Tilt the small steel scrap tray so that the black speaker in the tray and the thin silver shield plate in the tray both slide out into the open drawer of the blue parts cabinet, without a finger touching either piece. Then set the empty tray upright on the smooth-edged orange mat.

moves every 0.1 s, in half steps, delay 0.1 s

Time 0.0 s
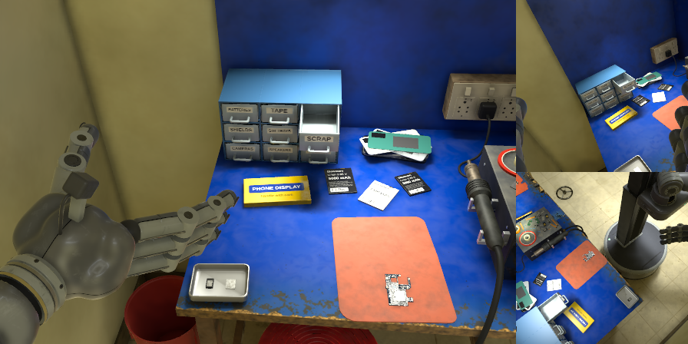C539 R464593365537514592583539461152t500408676i530590678m500590678r470590678e455619210

hold
Ri500503499r500503499
Ri500513494r500513494
Ri500520490r500520490
Ri500528483r500528483
Ri500522485r500522485
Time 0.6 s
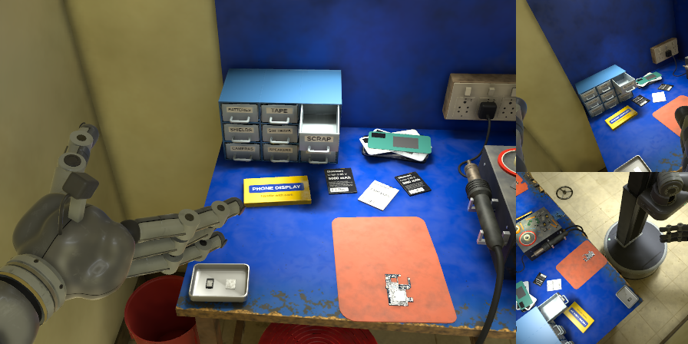C539 R464593365537514592583539461152t500408676i530601673m500590678r470601673e455619210

Ri500512491r500512491
Ri500506494r500506494
hold
Rt500501500m500499500
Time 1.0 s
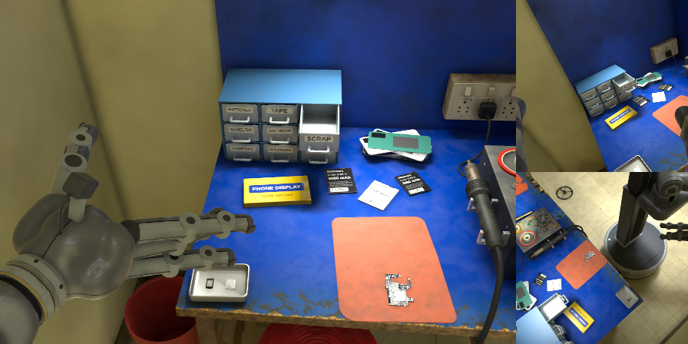C539 R464593365537514592583539461152t500407676i530622660m500590678r470622660e455619210

R499508507496498499500t500509500m500491500
R496522518487496496500t500512500m500488500
R495542537476494493500t500511500m500489500
R492560551465490490500t500509499m500490499
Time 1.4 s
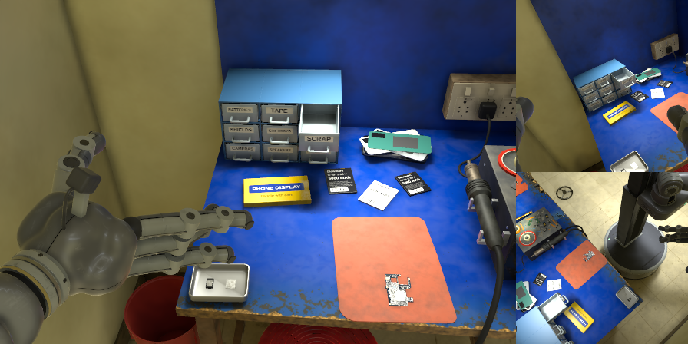C539 R463597368535519592585535460140t500417677i530619662m500580679r470619662e454615211

R491574564456484488500t500508499m500489499e492378551
R491580572453478488500t500507500m500489500e485388575
R492584574453474488500t500506500m500490500e482402589
R495584574453470488500t500507500m500495500e485408603
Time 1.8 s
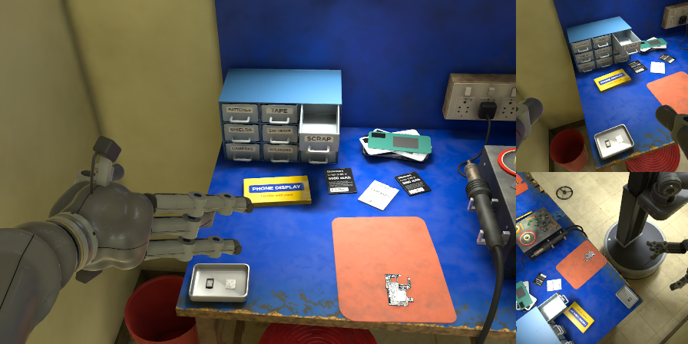C539 R461614382528546585592513463118t500426676i530619662m500567678r470619662e451593223

R499582572455468489500t500508500m500496500e492412613
R503580571457466489500t500508500e502412623
R505576566460462492500t500499500i500505496m500493500r500505496e518408627
R508572564462460493500t500502500i500506495m500499500r500506495e536406634
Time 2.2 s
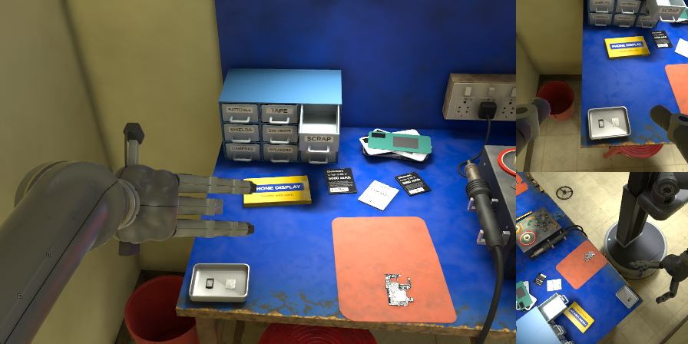C539 R460631396517567572598495482106t500433676i530619662m500562678r470619662e448575248

R510568558466460495500t500503500e545420634
R513562549470460496500e540444621
R514558542473458496500e540458613
R517556534477456497500e553458609
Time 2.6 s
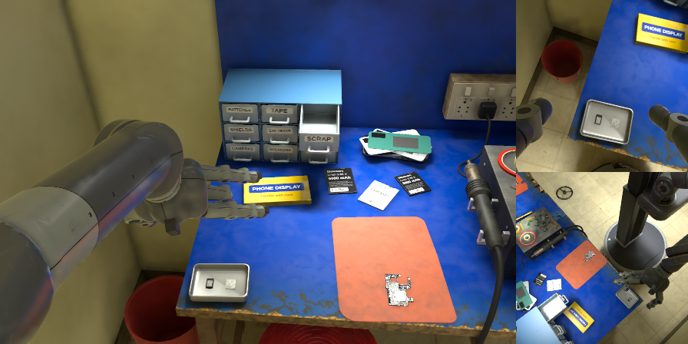C539 R462647408503584555598488514103t500435676i530624657m500561678r470625657e455560276

R520554528480454500500e563462601
R523550520484452502500e569466596
R524548513489448503500e573470589
R525546505493446507500e574476581
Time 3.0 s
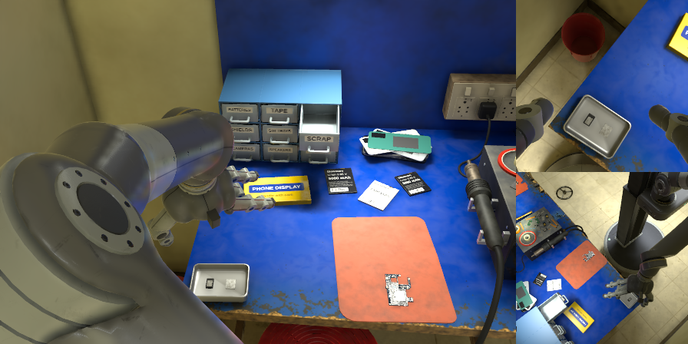C539 R466660415488591540587491548102t500436676i530625657m500561678r470625657e467553299

R525542497496444510500
R525538491499444510500
R524536487499446513500
R521534484502446516500
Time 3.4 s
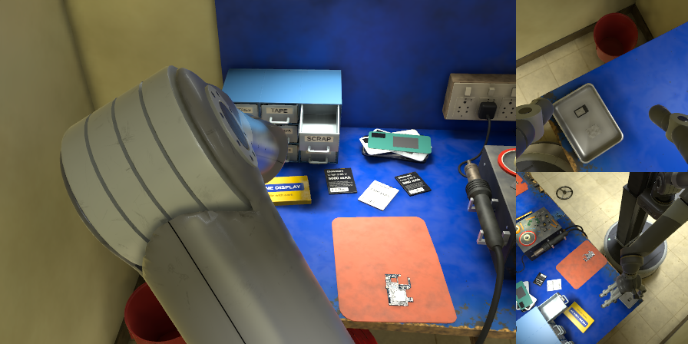C539 R470669414469591527559496580102t500436676i530625657m500561678r470625657e483549315

R521532481503448517500
R520528480500452517500
R515526482500456517500
R511520486502466513500
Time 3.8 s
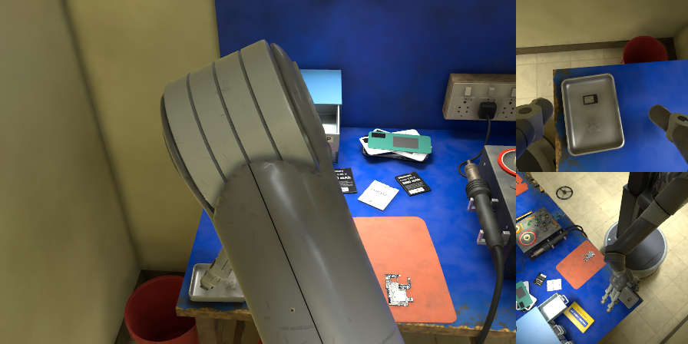C539 R474675410450586512524500597102t500436676i530625657m500561678r470625657e495551329

R508516489500476508500
R504508493500488506500
hold
hold
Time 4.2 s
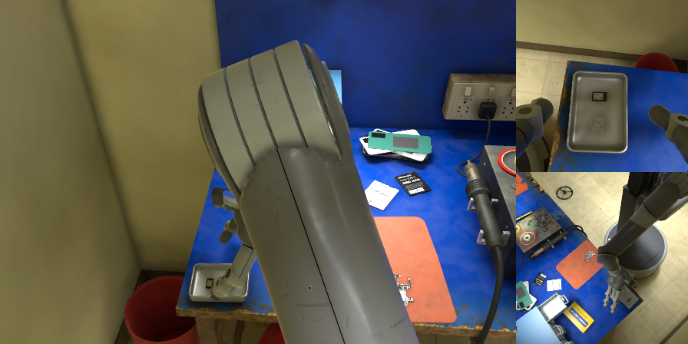C539 R475679408443582503504499600102t500436676i530625657m500561678r470625657e500554335

hold
R500514500t500501500m500498500
R500528500t500504500m500495500
R497540500499498499500
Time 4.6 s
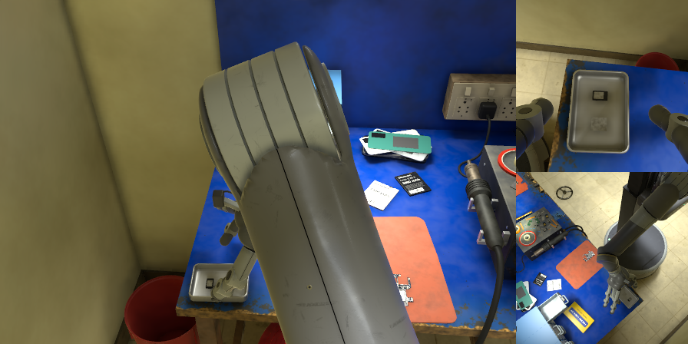C539 R476681408443582503504500600101t500436676i530625657m500560678r470625657e500555336

R497548500t500504500m500497500
R500542500500500500500t500499500
R503528500t500502500i500498501m500494500r500498501
R500514500t500501500i500499500m500499500r500499500
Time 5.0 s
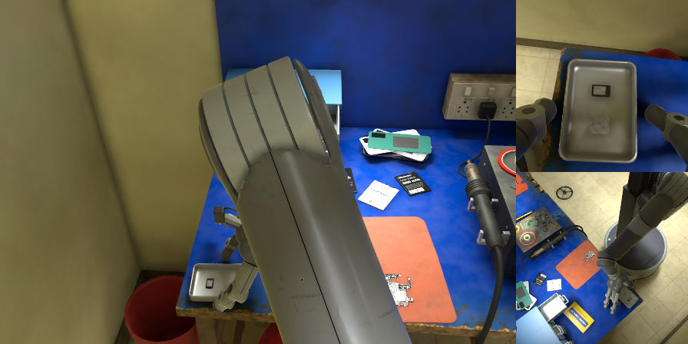C539 R475690408443582502504500600095t500439676i530625657m500557678r470625657e499560341

Rt500503500m500496500
Ri500502499m500502500r500502499
Rt500503499m500496500
Rt500504499m500495500
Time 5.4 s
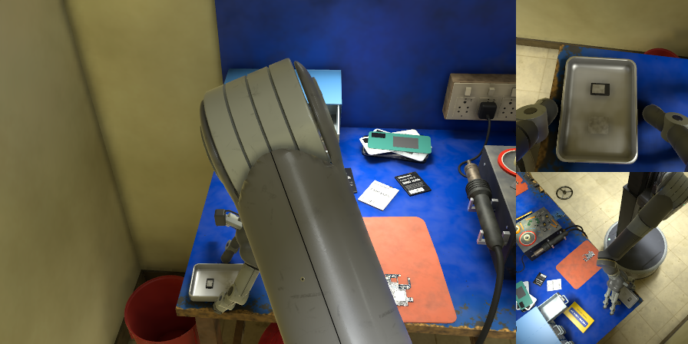C539 R475691408443582503504500600090t500441676i530625657m500554678r470625657e499561341

Rt500504500
Rt500505500m500495500
Rt500501500m500495500
Rm500495500
Rm500495500
Rm500495500
Rm500495500
Rm500495500
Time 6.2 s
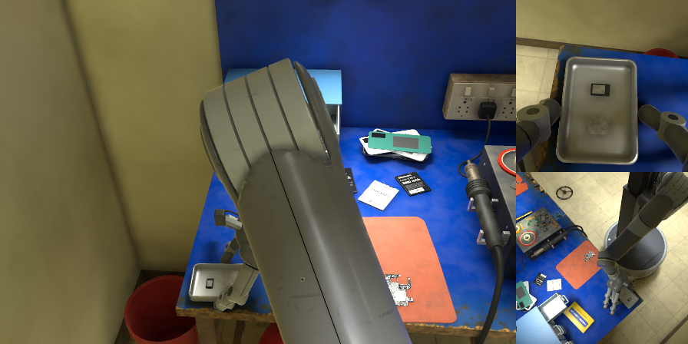C539 R475691408443582503504499600082t500444676i530625657m500549678r470625657e499561341

hold
Rm500495500
hold
Rm500495500
Rt500501500m500499500
Rt500505500i500498501m500493500r500498501
Rt500509500i500494505m500488499r500494505
Rt500512500i500493506m500484498r500493506
Ri500492506m500486498r500492506
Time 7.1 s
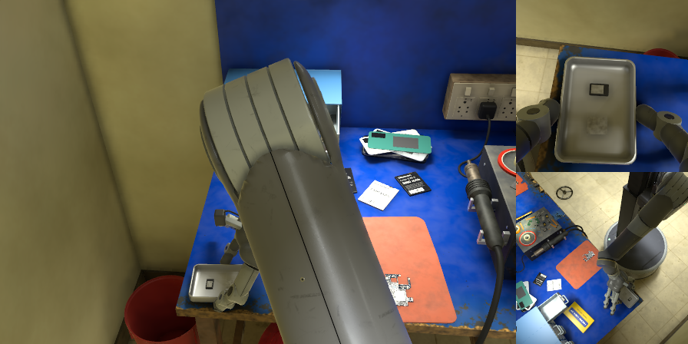C539 R475691408443582503504499600078t500444676i530623658m500545678r470623658e499561341

Rt500513499i500492506m500485498r500492506
Ri500492506r500492506
Rt500512499i500492505m500486498r500492506
Ri500492505
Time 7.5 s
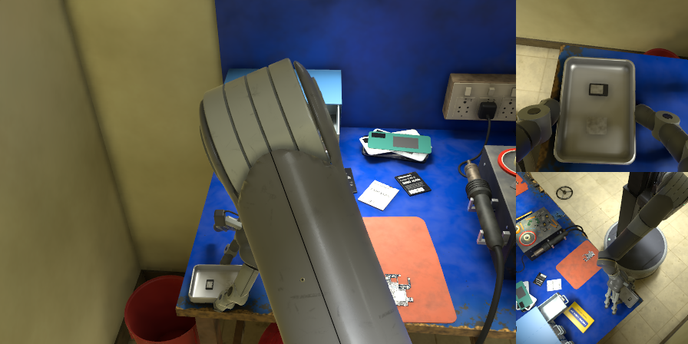C539 R475691408443582503504499600075t500445676i530614665m500543678r470617663e499561341

R500500500i500492505
R500492500i500492505r500492506
R500482500i500492505
R500468500i500494503r500492505
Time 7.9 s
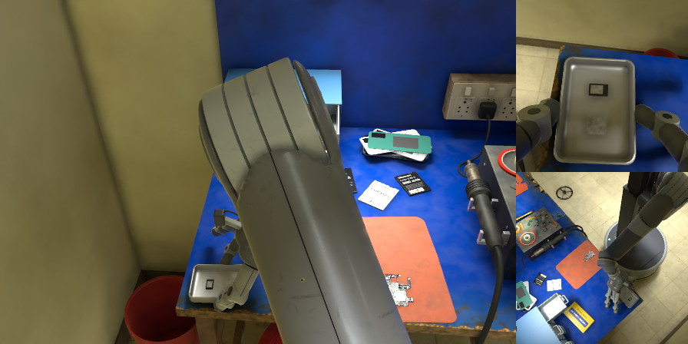C539 R475690408443582503504499600075t500445676i530603672m500543678r470614666e499561341

R500458500i500497501r500493504
R500458500
R500466500i500498500r500494503
R499482499
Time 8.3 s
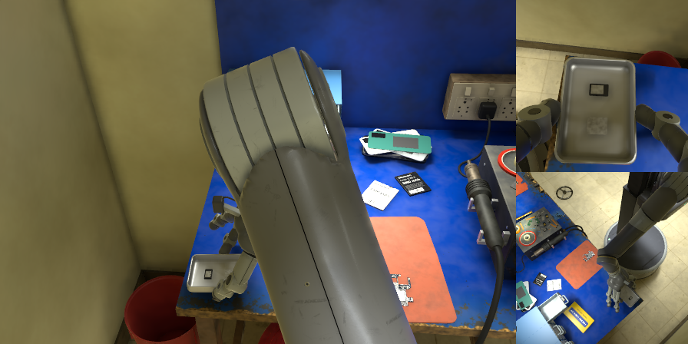C539 R475682408443582502504500600075t500446676i530597675m500544678r470604672e500556337

Ri500498501r500495503
R500500500i500499501r500495502
hold
R503496500
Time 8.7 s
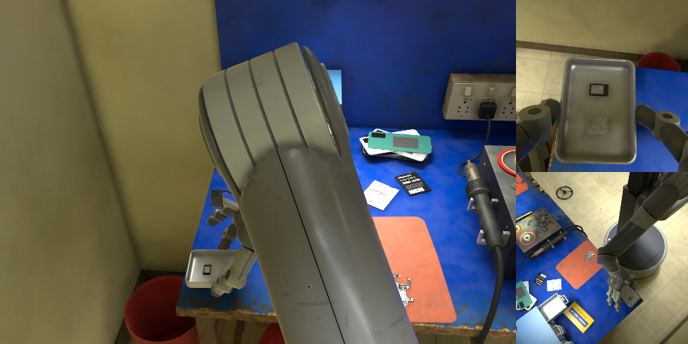C539 R475680408443582502504500600075t500446676i530595676m500544678r470599675e500555336

R506482503500504500500r500498501e497492492
R514464508500510500500e500482483
R527442518500514500500e511474474
R538426527500518500500e517470472
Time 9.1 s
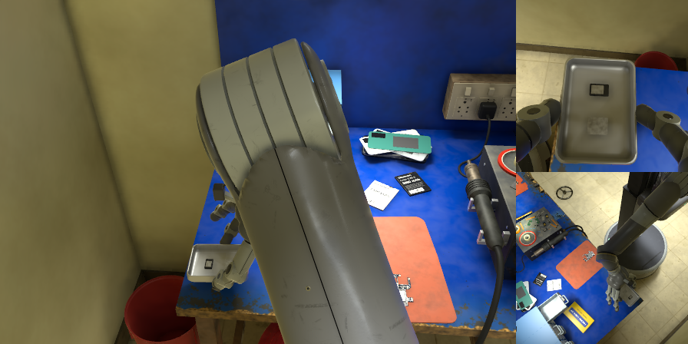C539 R476677409443582503506500600075t500446676i530595676m500544678r470596676e500553334

R551418539500522500500
R558418552500522500500
R568426565500522500500
R573438569500520500500
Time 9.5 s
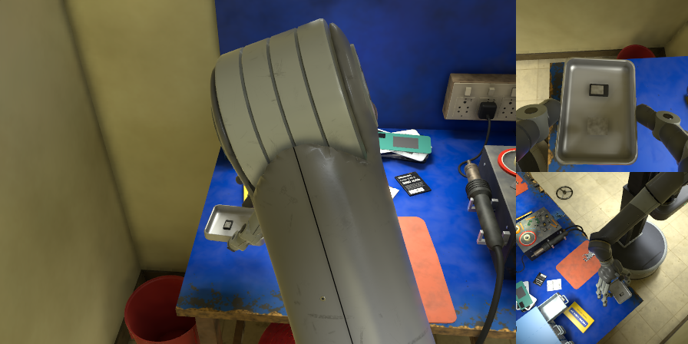C539 R486661416444582512521500598075t500446676i530595676m500544678r470595676e505547329

R574448573500518500500
R576454577501518499500
R577460581503516494500
R576464583504514490500
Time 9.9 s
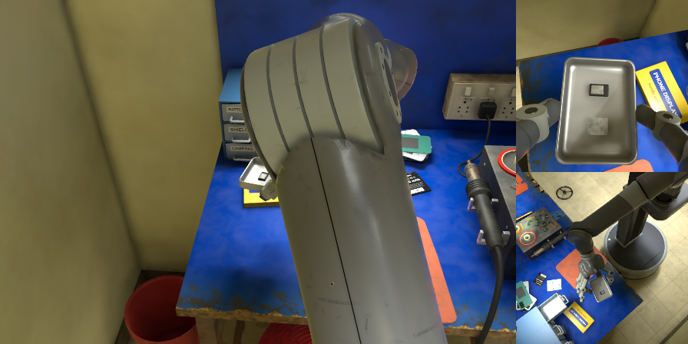C539 R504646434448583521537500593075t500446676i530595676m500544678r470595676e510550334

R574468584507514484500
R573468586508512477500
R570468586510510470500
R566470587511508460500
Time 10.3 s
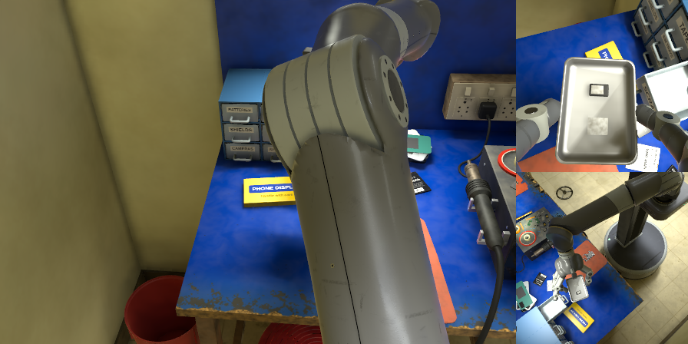C539 R522638454461587528546492589075t500446676i530595676m500544678r470595676e513558344

R557472582514506452500
R544474575514504449500
R532476565514502446500e461550523
R522480555514500446500e451546516
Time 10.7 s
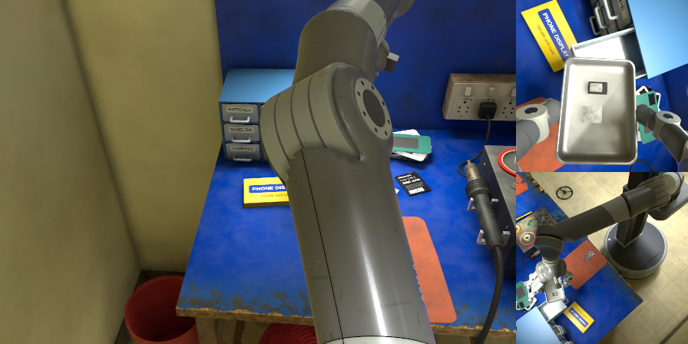C539 R534633470488593535544473585075t500446676i530595676m500544678r470595677e512570352

R506484542514500446500
R497488531512500445500
R485496518512498445500
R475502509512498445500
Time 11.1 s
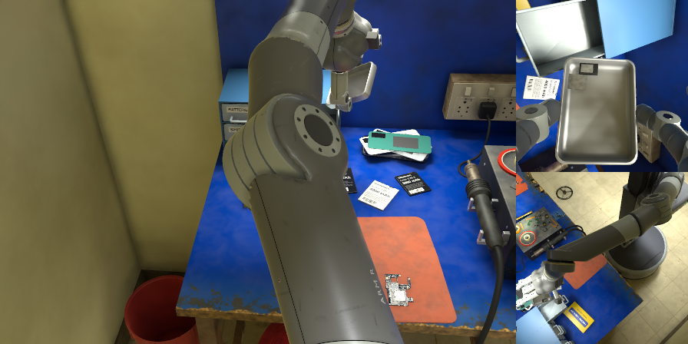C539 R540629481525587543529451582075t500446676i530595676m500544678r470595677e501579355

R466506497512500445500
R465510493512500448500
R469510492510500456500
R476510493508500463500
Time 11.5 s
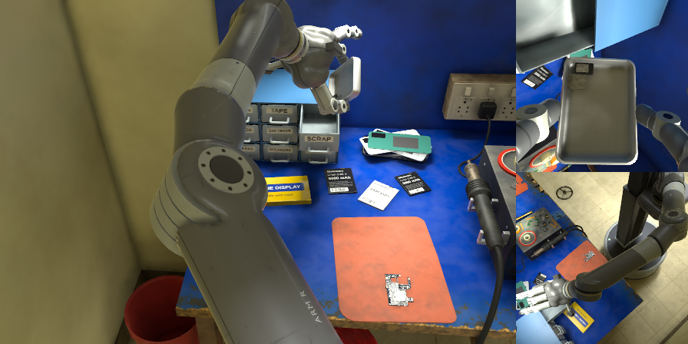C539 R534630483559563551503436577075t500446676i530595676m500544678r470595677e480590349

R480510494507500467500
R479510496505500472500
R480508494505500472500
R483510494505500472500
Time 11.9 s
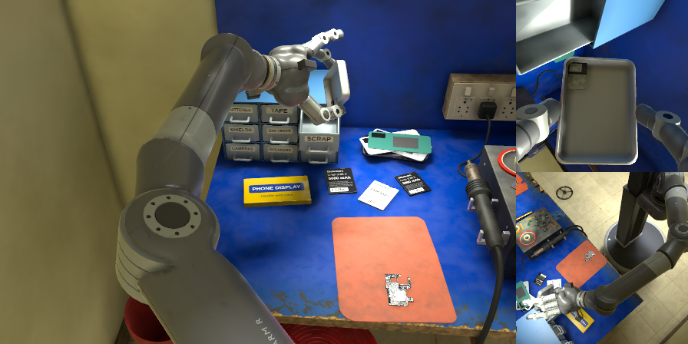C539 R529632482572544554486433573075t500446676i530595676m500544678r470595677e469603346

R482510496504500473500
R483508497505502475500
R484506496507502473500
R483508494505500472500
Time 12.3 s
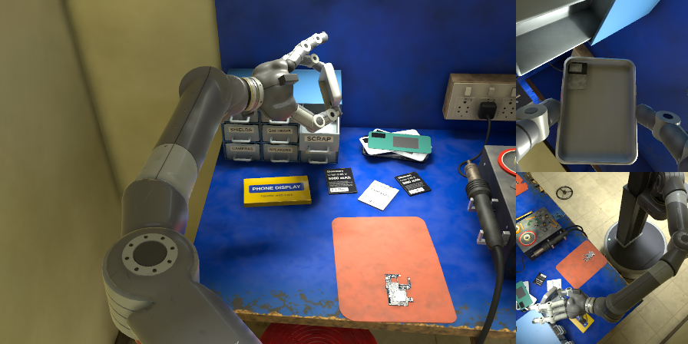C539 R525633481579526555473434570075t500446676i530595676m500544678r470595677e464616344

R483508497504500473500
R486508497505500475500
R486510497507500473500
R484510496507500473500
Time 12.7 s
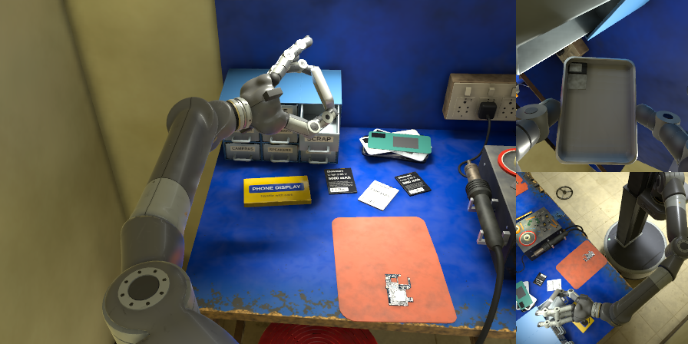C539 R522634480583508556460438568075t500446676i530595676m500544678r470595677e463628343

R487510496504500476500
R491508497504500482500e510546501
R496504499503500489500e509530503
hold
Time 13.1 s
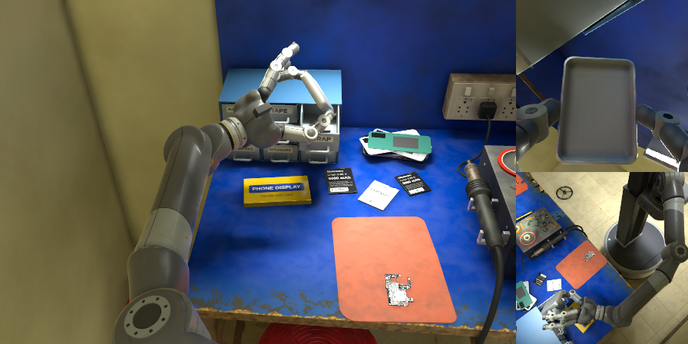C539 R519636479582491556449444565075t500446676i530595676m500544678r470595677e464640342

hold
hold
R500500500
hold
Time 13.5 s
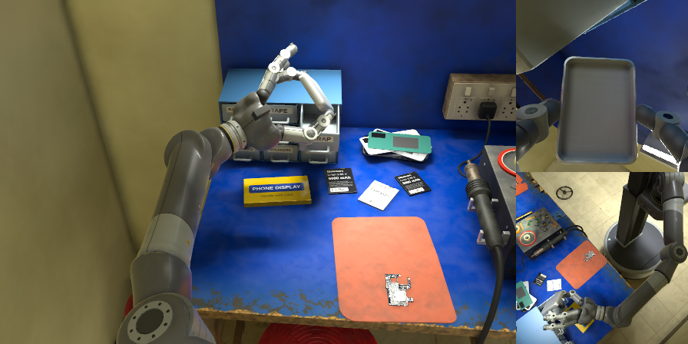C539 R519636479582489556448445565075t500446676i530595676m500544678r470595677e465641342

R500498500500502503500
R500494497499504510500
R503488494496508518500
R506482489495512528500m500484497
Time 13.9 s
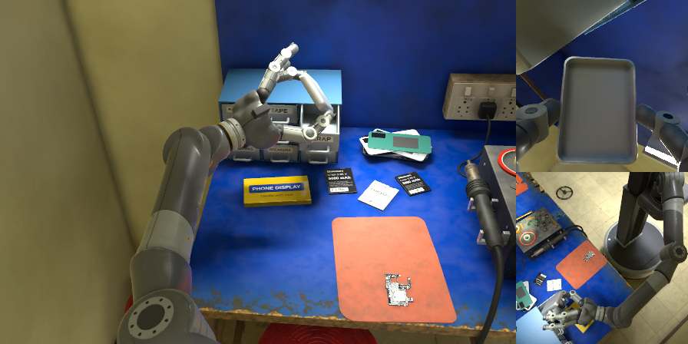C539 R519636479583492555451443566075t500446676i530595676m500544678r470595677e465639343

R510480487495516537500
R511480483496518544500
R514480480498520548500
R515482476499520550500
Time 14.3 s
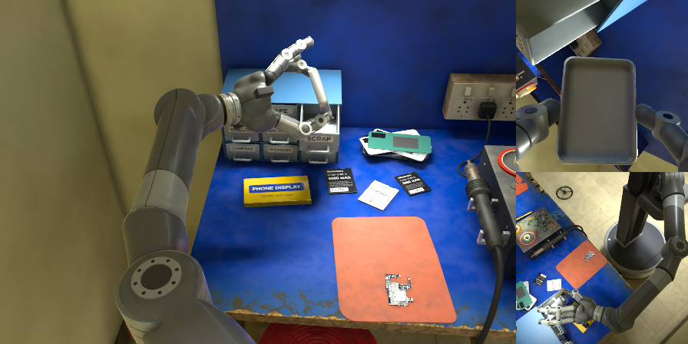C539 R521633476588517545475436573075t500446676i530595676m500544678r470595677e467623347

R518486473499520550500
R518490470502520549500
R522492469505522549500
R521498467507522549500e520442500
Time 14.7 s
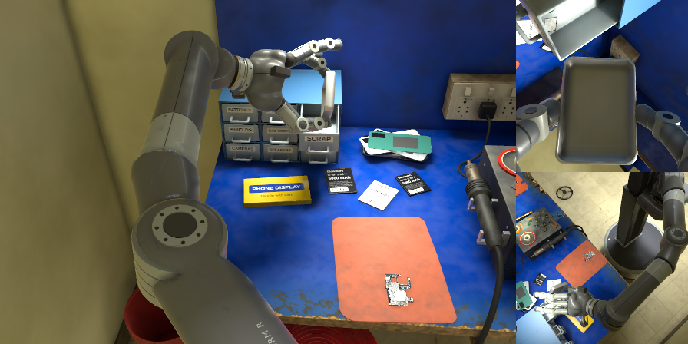C539 R524631471583545533507433574075t500446676i530595676m500544678r470595677e473606350

R524502464507520549500e513444493
R522506463509520548500
R524508462512520548500
R525514460514520548500
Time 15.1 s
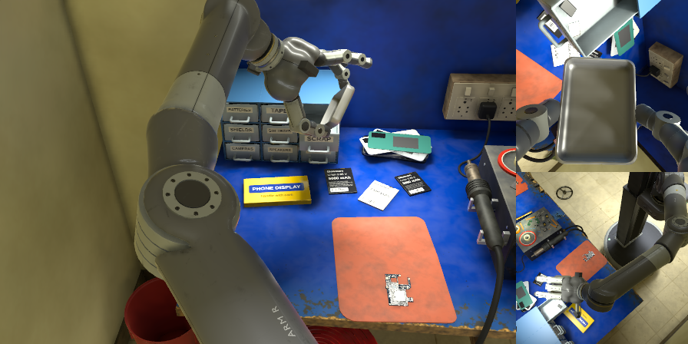C539 R529632462562575524547440564075t500446676i530595676m500544678r470595677e476593348

R527518459516520547500
R527524456517520545500
R527530456519522544500
R528534455520522542500e504448467
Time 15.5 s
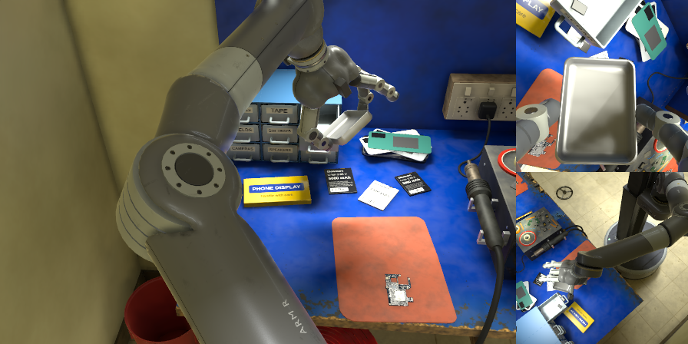C539 R534637453535590527576456548075t500446676i530595676m500544678r470595677e477579341

R527544453523520542500e507448467
R527554450526520542500e517446469
R528564449526520542500e527448473
R528580449526518537500e542448483
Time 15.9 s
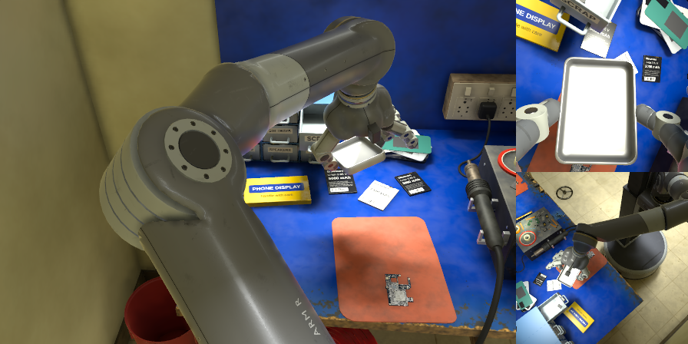C539 R539645444513592537592474531075t500446676i530595676m500544678r470595677e479567334

R527592450524516532500e564446492
R522594455519514524500e555470510
R517590463510508513500
R508582477500504506500
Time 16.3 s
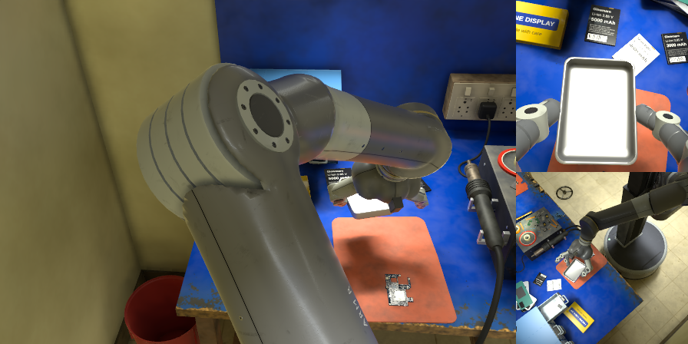C539 R545666432494583555599498514075t500446676i530595676m500544678r470595677e490558333

R507574487492502500500
R506560491480500497500
R503546497472498497500
R500530503469500497500
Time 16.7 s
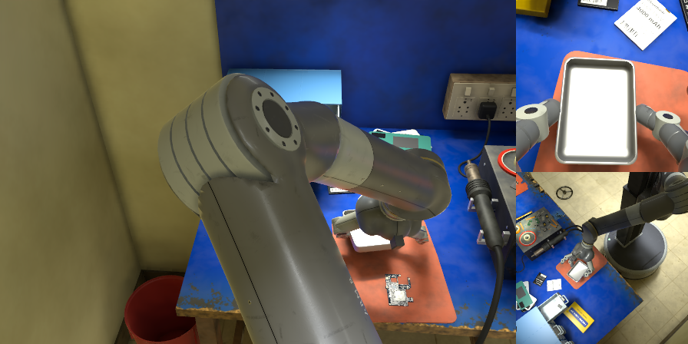C539 R546683429494587549599500512075t500446676i530595676m500544678r470595677e491565341

R500520503469500495500
R500514503469500495500
R501510504470500496500
R501508504475500497500
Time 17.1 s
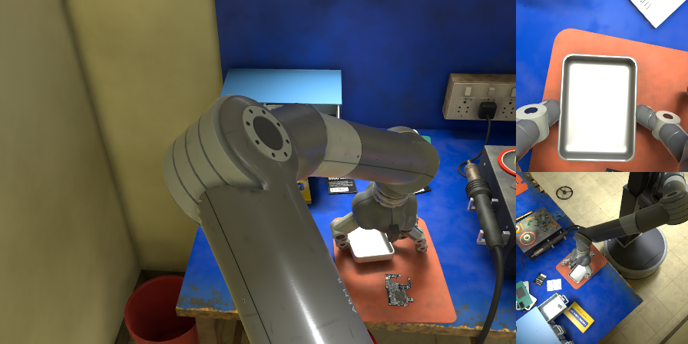C539 R547689429497596528599500512075t500446676i530595676m500544678r470595677e490574347

R500506503482500499500
R499502501490500499500
hold
hold
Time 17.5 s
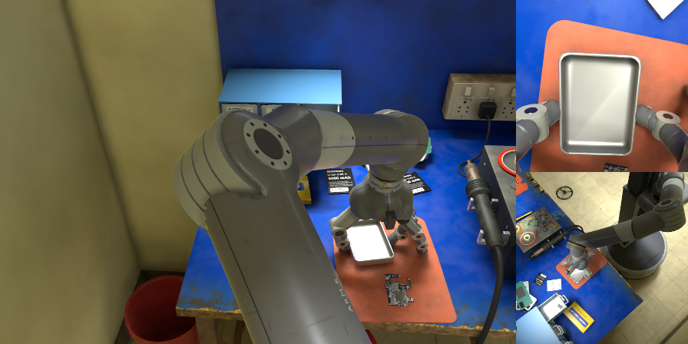C539 R547690429498599514599500512074t500446676i530595676m500544678r470595677e490580350

Rm500486497
Rt500504500m500494499
Rt500499500m500501500
Rt500498500m500501500
R500502500t500497500m500502500
Rt500496501m500503500
Rt500496501m500503500
